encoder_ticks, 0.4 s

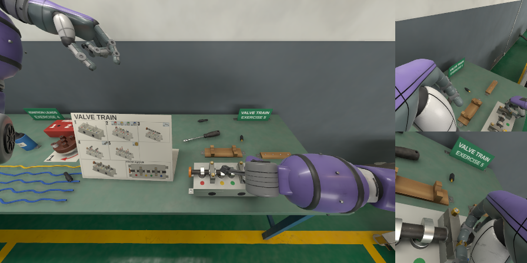R joints 72 53 -91 134 21 -99 110, 375 -183 109, 5 -2 -100, 88 -48 5, 0, tips 18 35 106, 20 55 108, 6 45 63, -10 43 56. L joints 90 41 -20 73 102 -111 13, 461 224 488, -40 -49 -77, -77 64 0, 25, tips 15 -19 125, 15 -75 125, 6 -43 74, -10 -40 66. Torso joints 514. Base. Head 0 42. Camera 117 0 575, 74 0 -67, 0 -100 0
2870,2650,1016,3578,2289,917,3301,0,18,35,106,20,55,108,6,45,63,-10,43,56,3076,2511,1822,2875,3212,789,2196,25,15,-19,125,15,-75,125,6,-43,74,-10,-40,66,514,0,0,2048,2047,2530

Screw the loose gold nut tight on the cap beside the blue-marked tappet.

2870,2635,1021,3570,2301,894,3310,0,20,44,102,21,46,103,6,45,63,-10,43,56,3076,2511,1822,2874,3211,789,2194,25,15,-19,125,15,-75,125,6,-43,75,-10,-40,66,514,0,0,2048,2047,2529
